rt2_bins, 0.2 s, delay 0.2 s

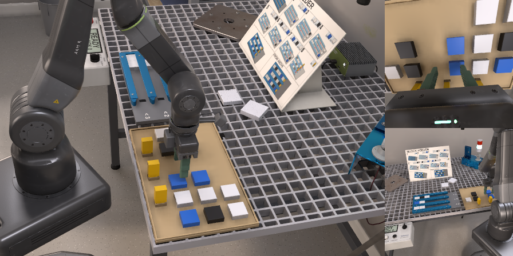R 330 -199 914, 2 3 -100, -44 -90 -4, 52. Camera -274 -863 1771, 53 56 -63, 76 -65 6

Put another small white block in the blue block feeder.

0 117 112 128 126 128 128 135
